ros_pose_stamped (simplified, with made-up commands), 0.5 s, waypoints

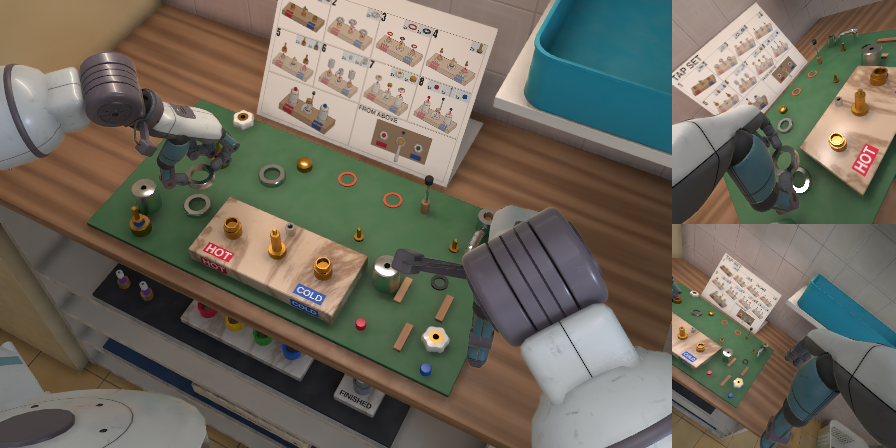R 627 -79 365, 0 0 -100, 90 44 0, 119, tips 21 -14 152, 30 130 154, 6 130 155. L 575 502 98, -11 1 -99, -99 7 11, 27, tips 24 -25 134, 25 -90 135, 9 -56 79. Base. Camera 236 -276 1043, 38 46 -80, 76 -65 -1
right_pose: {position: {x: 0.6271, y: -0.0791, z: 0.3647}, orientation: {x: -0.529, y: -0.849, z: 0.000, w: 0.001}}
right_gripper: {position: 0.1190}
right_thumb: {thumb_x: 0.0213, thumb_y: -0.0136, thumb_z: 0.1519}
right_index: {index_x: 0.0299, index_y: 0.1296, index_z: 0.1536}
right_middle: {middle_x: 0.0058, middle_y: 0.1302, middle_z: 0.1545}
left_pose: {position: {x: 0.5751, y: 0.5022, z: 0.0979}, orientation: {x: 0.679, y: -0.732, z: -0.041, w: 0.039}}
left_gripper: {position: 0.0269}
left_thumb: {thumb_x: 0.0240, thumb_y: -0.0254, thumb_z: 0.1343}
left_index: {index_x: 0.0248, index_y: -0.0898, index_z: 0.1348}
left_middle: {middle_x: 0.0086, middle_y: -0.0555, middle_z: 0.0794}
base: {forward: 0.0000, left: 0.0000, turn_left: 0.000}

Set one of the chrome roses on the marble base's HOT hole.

right_pose: {position: {x: 0.6272, y: -0.0791, z: 0.3646}, orientation: {x: -0.529, y: -0.849, z: -0.001, w: 0.001}}
left_pose: {position: {x: 0.5692, y: 0.4108, z: 0.0856}, orientation: {x: 0.673, y: -0.737, z: -0.041, w: 0.042}}
left_gripper: {position: 0.0118}
left_thumb: {thumb_x: 0.0250, thumb_y: -0.0402, thumb_z: 0.1291}
left_index: {index_x: 0.0269, index_y: -0.0762, index_z: 0.1307}
left_middle: {middle_x: 0.0086, middle_y: -0.0556, middle_z: 0.0794}
base: {forward: 0.0001, left: -0.0001, turn_left: 0.000}
